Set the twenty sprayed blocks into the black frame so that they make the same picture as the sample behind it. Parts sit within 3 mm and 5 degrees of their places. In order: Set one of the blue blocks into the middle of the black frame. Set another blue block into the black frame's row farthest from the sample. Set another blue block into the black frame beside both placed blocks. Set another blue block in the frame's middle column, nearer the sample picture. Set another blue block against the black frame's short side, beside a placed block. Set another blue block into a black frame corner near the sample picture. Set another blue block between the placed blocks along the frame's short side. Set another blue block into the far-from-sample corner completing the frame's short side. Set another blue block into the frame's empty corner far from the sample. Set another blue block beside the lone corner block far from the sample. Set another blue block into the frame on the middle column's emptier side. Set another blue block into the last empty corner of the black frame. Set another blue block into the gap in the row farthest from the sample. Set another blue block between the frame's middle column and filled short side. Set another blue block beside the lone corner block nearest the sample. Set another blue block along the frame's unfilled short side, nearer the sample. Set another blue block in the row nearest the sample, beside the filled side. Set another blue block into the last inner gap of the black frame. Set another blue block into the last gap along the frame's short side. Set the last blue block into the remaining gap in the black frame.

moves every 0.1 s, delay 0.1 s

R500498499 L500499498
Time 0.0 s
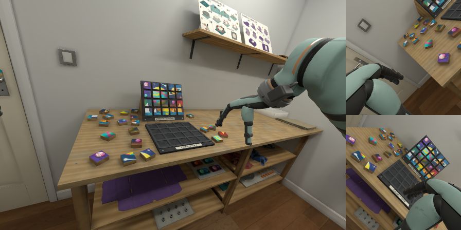C520 R546534327500600500458500591080t513490603i518589604m503590605e613534287 L428530293500600500542500409080t513510603i518411604m503410605e393520223 E474503

B502498500
L500498499 B507494500
B514489500
R501501502 B520483500
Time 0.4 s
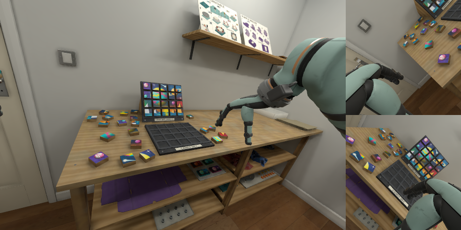C520 R546534327500600500458500591080t513490603i518589604m503590605e613535289 L428530293500600500542500409080t513510603i518411604m503410605e393521224 E474503

B526477500
L502499501 B533472500
B538468499
B542464499
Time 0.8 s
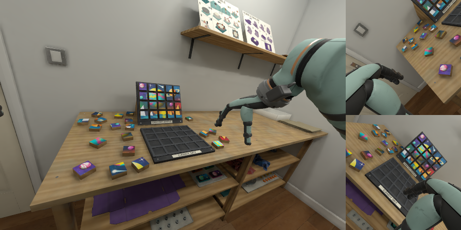C520 R546534327500600500458500591080t513490603i518589604m503590605e613534288 L428531293500600500542500409080t513510603i518411604m503410605e393520224 E474503

B545461500
B548458500
B551457499
B552456499
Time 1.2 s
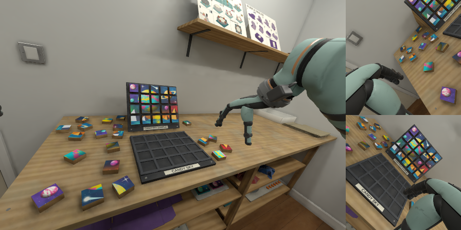C520 R546534327500600500458500591080t513490603i518589604m503590605e613534288 L428530293500600500542500409080t513510603i518411604m503410605e393520223 E474503

B552456500
B551456500
B549458499
B546460499
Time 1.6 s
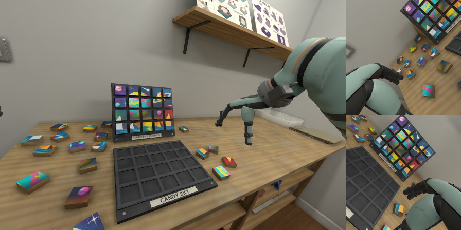C521 R546534327500600500458500591080t513490603i518589604m503590605e613534286 L428530293500600500542500409080t513510603i518411604m503410605e393520222 E474503

B543463500
B539467500
B535471500
B529475500
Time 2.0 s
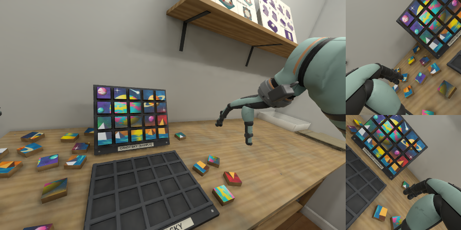C521 R546534326500600500458500591080t513490603i518589604m503590605e613534286 L428530293500600500542500409080t513510603i518411604m503410605e392520222 E474503

B522481500
B516486500
B510492500
hold
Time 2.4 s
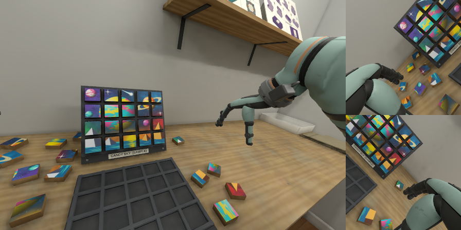C521 R546534326500600500458500591080t513490603i518589604m503590605e613534286 L428530292500600500542500409080t513510603i518411604m503410605e392520221 E474503

hold
hold
hold
hold
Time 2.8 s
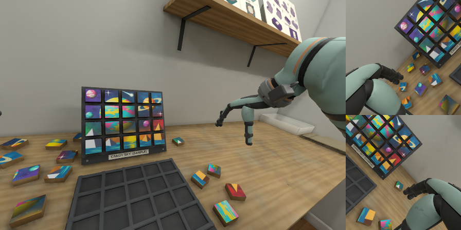C520 R546534327500600500458500591080t513490603i518589604m503590605e613534288 L428530293500600500542500409080t513510603i518411604m503410605e393520223 E474503

hold
hold
hold
hold
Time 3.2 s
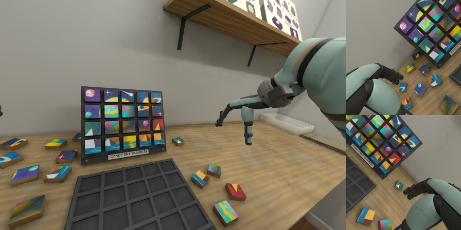C521 R546534327500600500458500591080t513490603i518589604m503590605e613534287 L428531293500600500542500409080t513510603i518411604m503410605e393520223 E474503

E512512
E539537
E570568
E594590
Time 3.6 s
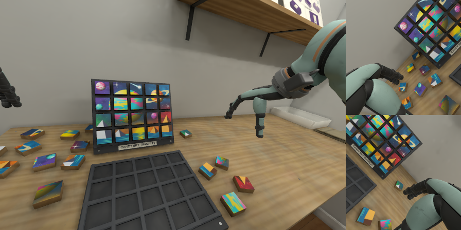C526 R554532323500600500466500594080t513490603i518589604m503590605e618532277 L434528299500600500534500406080t513510603i518411604m503410605e393518232 E479508

E599595
E583580
E551550
hold
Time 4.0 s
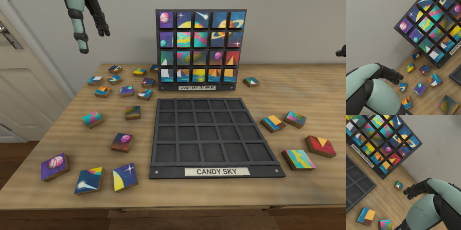C551 R587523298500600500504500600080t513490603i518589604m503590605e628523232 L467519322500600500496500400080t513510603i518411604m503410605e403509276 E503531

hold
hold
hold
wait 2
L500502500t500497501i500503501m500503500
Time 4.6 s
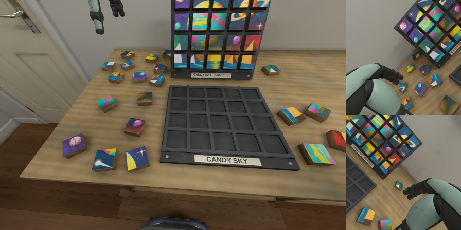C552 R589523296500600500507500600080t513490603i518589604m503590605e628523229 L470519324500600500493500400080t513510603i518411604m503410605e405508279 E504532

L500508500500499500500t500492501i500509501m500509500
L500519502500498500500t500488501i500511501m500512500
L500530505500497500500t500497501i500503500m500501500
L502543507500496500500t500492501i500505500m500502500
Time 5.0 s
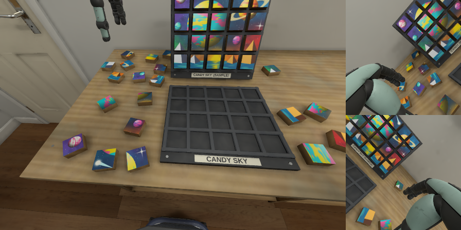C552 R589523296500600500507500600080t513490603i518589604m503590605e628523229 L470526325500600500495500400068t513501605i518421606m503420605e403512281 E504532

L503554509500495500500t500498500i500503500m500504500
L503560509500494499500t500499499m500505500
L502562508500494499500t500501499e499535512
L502556507500495500500t500502500
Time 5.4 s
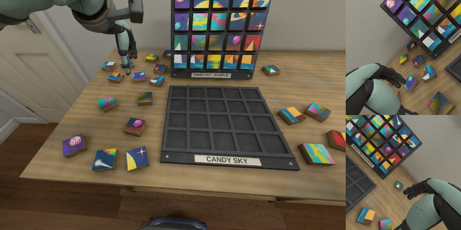C552 R589523296500600500507500600080t513490603i518589604m503590605e628523229 L472550329500600500504500400063t513499605i518424606m504423605e402525285 E504532

L502548505500496500500t500494501i500505500m500503500
L501535503t500499500i500500499m500501500
L500524501t500497500i500501500m500501500
L499514499t500492500i500505501m500503500
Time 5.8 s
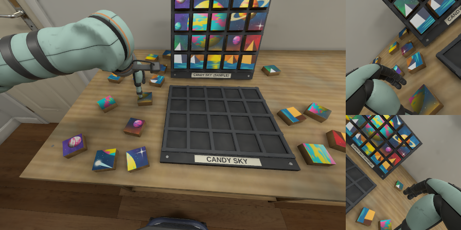C552 R589523296500600500507500600080t513490603i518589604m503590605e628523229 L473570332500600500508500400059t513497605i518426605m504424605e402534288 E504532

L499507499t500501499i500498500m500499500
L499502499
hold
hold
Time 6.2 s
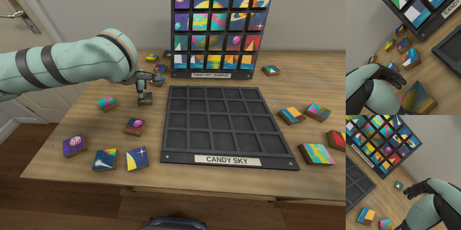C552 R589523296500600500507500600080t513490603i518589604m503590605e628523229 L472574332500600500508500400060t513496605i518424605m504424605e402535288 E504532

hold
hold
L499497499
L499497498
hold
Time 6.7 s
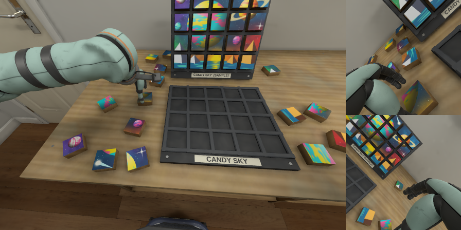C552 R589523296500600500507500600080t513490603i518589604m503590605e628523229 L472573332500600500508500400062t513498604i518423605m504424605e402535288 E504532

hold
hold
L500507500t500494500i500506500m500505500
L500514501501499500500
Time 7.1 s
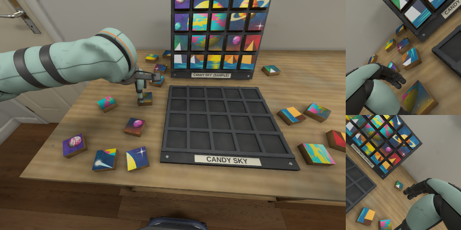C552 R589523296500600500507500600080t513490603i518589604m503590605e628523229 L472574332500600500508500400061t513498604i518424605m504424605e402535288 E504532

L500513501t500494500i500506500m500505500
L500508500t500495500i500505500m500505500
Lt500495500i500505500m500505500
L499500498t499500500i500501500m500505500
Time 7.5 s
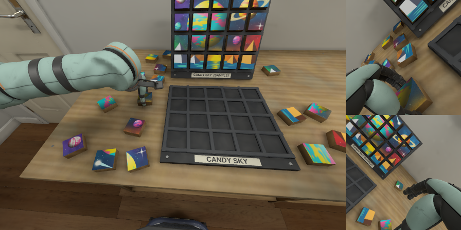C552 R589523296500600500507500600080t513490603i518589604m503590605e628523229 L473579332500600500509500400047t513491604i518431605m504431605e402538288 E504532

Lt500496500i500502500m500501500
Lt500489499i500506499m500502499
Lt501482498i500510499m500504499
Lt501482498i500510499m500505499
Lt501482498i500511499m500506499
hold
L499495499
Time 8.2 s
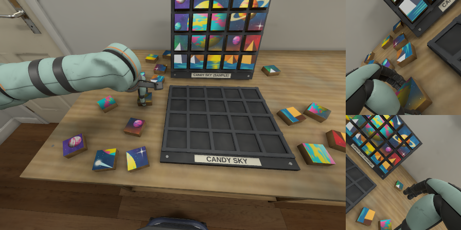C552 R589523296500600500507500600080t513490603i518589604m503590605e628523229 L473579332500600500509500400045t513489604i518432605m504431605e402538288 E504532

L500490499
L502482498
L506476496500501500500
L515474492
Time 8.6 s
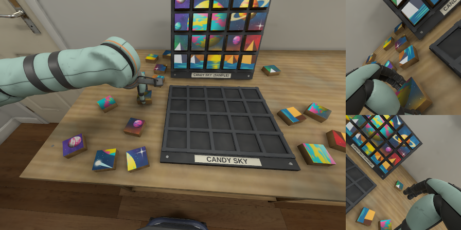C552 R589523296500600500507500600080t513490603i518589604m503590605e629523229 L473575332500600500509500400045t513489605i518432605m504431605e403536288 E504532

L525476488500502500500
L537482483500503500500
L545489479500503500500
L550494476500503500500
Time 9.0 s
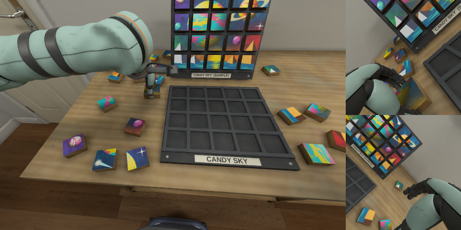C552 R589523296500600500507500600080t513490603i518589604m503590605e629523229 L484566327500600500506500400045t513489605i518432605m504431605e412529291 E504532

L552496475500504499500e548495512
L553498475500504499500
L552499475500504499500
L550500476500504500500
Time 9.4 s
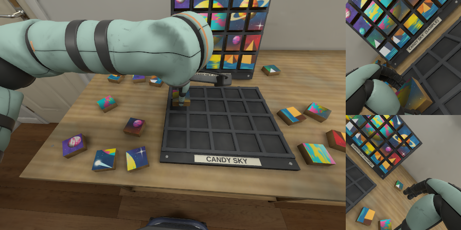C552 R589523296500600500507500600080t513490603i518589604m503590605e628523229 L510565315500600500500500400045t513489605i518432605m504431605e438522296 E504532

L546502477500504499500
L538506481500503499500e537508499
L528508486500502499500e529511499
L517510491500502499500
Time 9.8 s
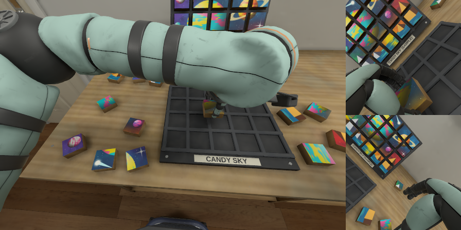C552 R589523296500600500507500600080t513490603i518589604m503590605e628523229 L528567307499600500495500400045t513489605i518432605m504431605e452522295 E504532

L508510495t502483497
L502508497
L500505499
L499502499
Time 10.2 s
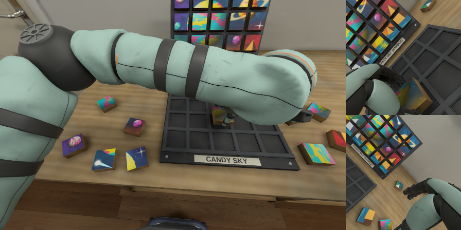C552 R589523296500600500507500600080t513490603i518589604m503590605e628523229 L533572305500600500494500400045t513489604i518432605m504431605e458525295 E504532

hold
hold
L499501499
L499503499
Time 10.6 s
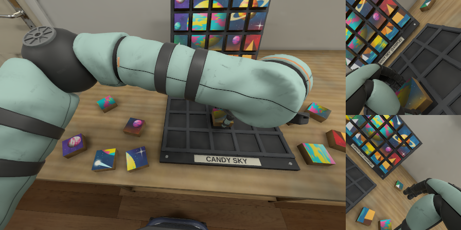C552 R589523296500600500507500600080t513490603i518589604m503590605e628523229 L533573305500600500494500400045t513489604i518432605m504431605e458526295 E504532

L498505499
L498506499500499500500t501487498i499509499m500505499
L499504499t500496500i500503500m500502500
L500501499t500501500i500499500m500499500
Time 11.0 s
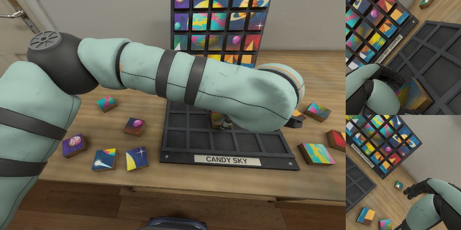C552 R589523296500600500507500600080t513490603i518589604m503590605e628523229 L533576305500600500495500400046t513490604i518432605m504431605e458527296 E504532

Lt500501500m500498500
Lt500501500i500498500m500498500
Lt500501500i500498500m500498500
L498497499
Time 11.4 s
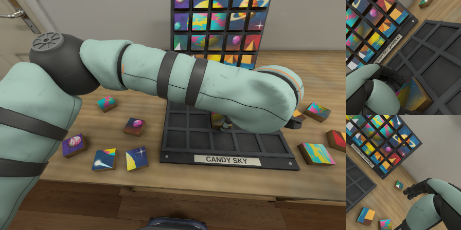C552 R589523296500600500507500600080t513490603i518589604m503590605e628523229 L533576305500600500495500400050t513492604i518429605m504429605e458527296 E504532

L498493499t500501500m500500499
L499489499m500501500
L499486498
L499483499
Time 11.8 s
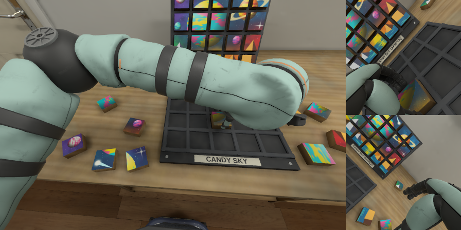C552 R589523296500600500507500600080t513490603i518589604m503590605e628523229 L533572305500600500495500400051t513493604i518429605m504429605e458525295 E504532

L497482502
L493484505500501500500t500502500i500498500m500497500
L485487513500502500500t499505500i500495500m500494500
L477491521500503500500e474514508
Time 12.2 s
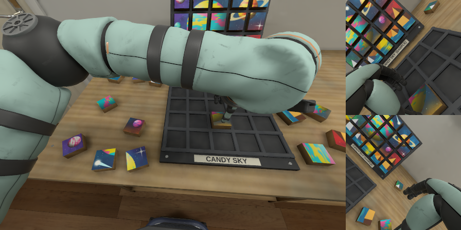C552 R589523296500600500507500600080t513490603i518589604m503590605e628523229 L530566308500600500493500400055t513494605i518427605m504427605e454522295 E504532

L468495531500505500500e463523510
L461498539500506500500
L456499543501506500500t500501500
L454499544501506500500
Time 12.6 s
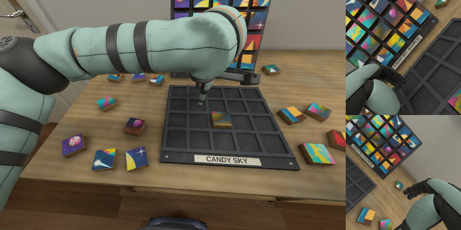C552 R589522296500600500507500600080t513490603i518589604m503590605e628522229 L514565324500600500484500401061t512497605i518424605m503424605e436531298 E504532

L453498545500506500500
L453499546500506500500
L455501544501506500500
L458503541501506500500
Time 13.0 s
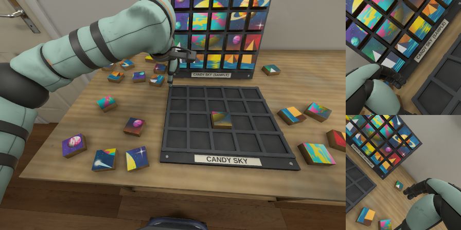C552 R589522296500600500507500600080t513490603i518589604m503590605e628522229 L494565345501600500475500403061t512498605i518424605m504424605e420540296 E504532

L465507533501505500500
L474510525501504500500
L484511515
L492512507
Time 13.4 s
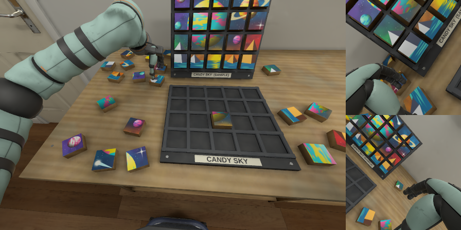C552 R589522296500600500507500600080t513490603i518589604m503590605e629522229 L482570357501600500470500405061t512498605i518424605m504424605e415546295 E504532

L496510502
L499506499
hold
L499500499500501500500
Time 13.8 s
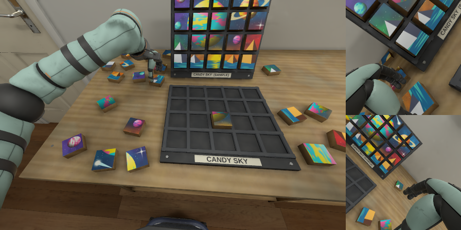C552 R589522296500600500507500600080t513490603i518589604m503590605e628522229 L481573358501600500470500405061t512498605i518424605m503424605e414548294 E504532

L499499499
hold
Rt500502501i500498501m500497500 L500499499t500497500i500503500m500503500
R500499499t500508501i500492501m500492500 L500506499t500495500i500505500m500505500
R500500500500499500500t500511501i500489501m500488500 L499512498t500495500i500505500m500505500
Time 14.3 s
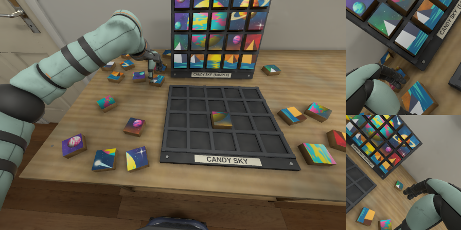C552 R589522296500600500507500600080t513491604i518588605m503588605e628522229 L481574358500600500469500405059t513497605i518426605m504425605e414549294 E504532

R501503501500498500500t500506500i500495500m500495500 L499511498t500495500i500505500m500505500
R502505502500497500500t500504500i500496500m500495500 L499507499t500496500i500505500m500505500
R504507502500495500500t500502500i500499500m500499500 L500503499t500496500i500505500m500505500
R505509503500494500500t500508501i500495501m500496500 Lt500501500i499500500m500505500
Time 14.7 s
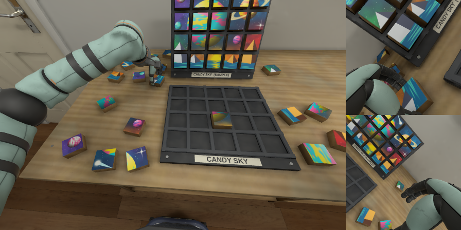C552 R590525297500600500503500600066t513500604i518578606m503579605e629523226 L481579358500600500469500405048t513492604i518431605m504431605e414551294 E504532

R506511503500493500500t500502500i500501500m500499500 Lt500494500i500503500m500501500
R506511504501493500500t500507500i500496500m500498500 L499500499t501487499i500507499m500502499
R506511504501494500500t500498499i500501499 Lt501481498i500511499m500504499
R506512504500493500500i500500499 Lt501483498
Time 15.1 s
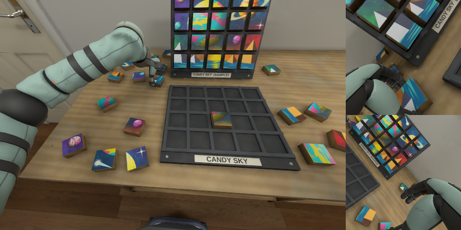C552 R593530299500600500493500600057t513506605i518575606m503577605e628520218 L481579358500600500469500405046t513491605i518433605m504432605e414551294 E504532

R507512504500493500500t500496500i500501500 Lt501482498i499511499m500506499
R508513504500493500500
R508515505500492500500 L499495499
R508516506500491500500 L499490499
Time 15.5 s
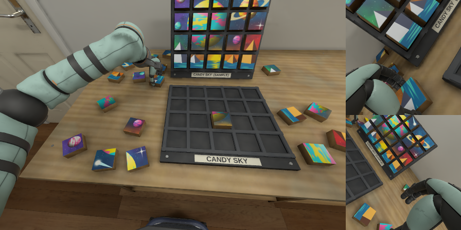C552 R597536302500600500482500598062t513502604i518576606m503576605e627517214 L481579358500600500469500405045t512490605i517433605m503432605e414551294 E504532

R508516506501490500500 L501482496500501500500
R509516505501490500500 L503475491500504501500
R509517505500490499500 L508474481500510500500
R509518506500490499500 L514476470500516500500
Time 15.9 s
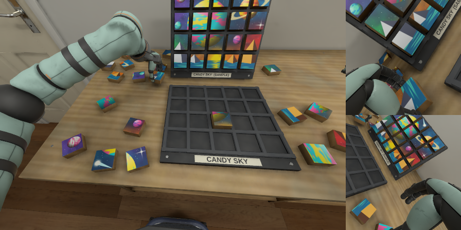C552 R601544305500600500467500594062t513502605i518576606m503576605e627517214 L483571355500600500464500407045t513490605i517433605m503432605e413546294 E504532

R510519507500489500500 L520482459500522500500
R510519507500489500500 L525488449500528500500
R510520507500489500500 L528493442499532500500
R510519507501489500500 L530497439499534499500
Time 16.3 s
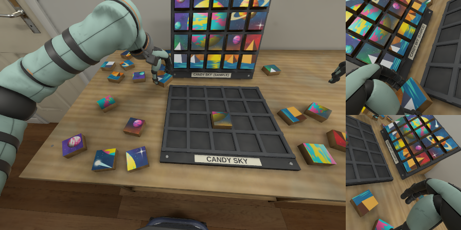C552 R606554309500600500452500588061t513502605i518576606m503576605e629521218 L493565336499600501433500426045t513490605i517433605m503432605e412546293 E504532

R509520507501489499500 L531499438499534499500
R508522506500490499500 L530499438499534500500e517512506
R507522505500492500500 L529500441499533500500
R505522504500494500500 L527503445499531500500
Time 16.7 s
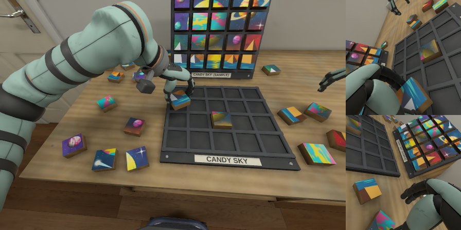C552 R610564312500600500438500579061t513502605i518576606m503576605e630526223 L506565310500600501405500468045t513490605i517433605m503432605e418549296 E504532

R503520502 L522506454499526499500
R501517500500498499500 L517508464499520499500
R499512499 L510510476499513500500
R499506499501500500500 L505511487499506500500
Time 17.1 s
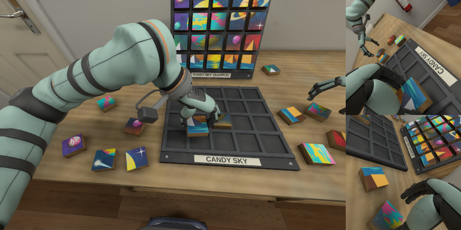C552 R611572314500600500435500576061t513502605i518576606m503576605e631529225 L515568293500600501400500500045t513490605i517433605m503432605e424552297 E504532

R499502498 L502508494
L500505498500501499500
L499502499
L499500499500500500500
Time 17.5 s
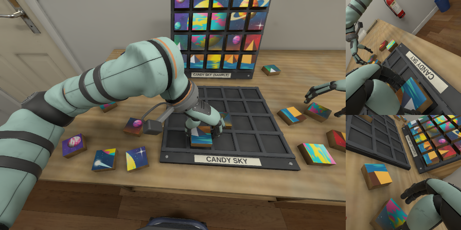C552 R611575314500600500435500576061t513502605i518576606m503576605e631529224 L516572290500600500400500506045t513490605i517433605m503432605e426556297 E504532

hold
R499498499
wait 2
R499497498
R498496498
